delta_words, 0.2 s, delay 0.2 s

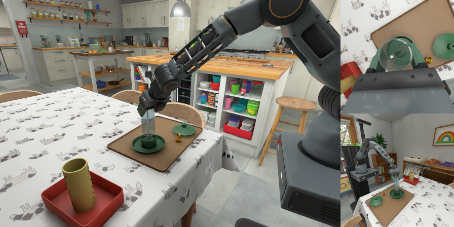R -86 267 651, -41 78 48, 76 1 65, 57. Camera 444, 0 40 92, 100 -1 0

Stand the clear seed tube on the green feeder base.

R down 13 tipaway 0 close 10
